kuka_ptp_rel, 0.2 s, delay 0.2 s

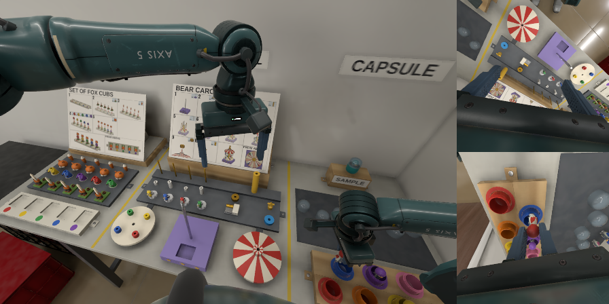R joints 46 78 -80 132 -126 85 -19, 266 -351 105, -5 -25 -97, 98 -21 1, 22. L joints 111 1 -96 83 -69 88 -100, 409 -76 361, 0 0 -100, 0 100 0, 110. Torso joints 494. Base. Head -10 40. Camera 113 -15 629, 75 -13 -64, -17 -98 0

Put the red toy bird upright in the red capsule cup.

R: PTP_REL {A1 0.97, A2 -1.54, A3 -4.86, A4 2.22, A5 -3.35, A6 0.54, A7 3.97}
R: GRIP(16.7)
L: PTP_REL {A1 -0.07, A2 0.01, A3 -0.06, A4 0.08, A5 -0.07, A6 -0.09, A7 0.05}
SET_torso({t1 0.9})
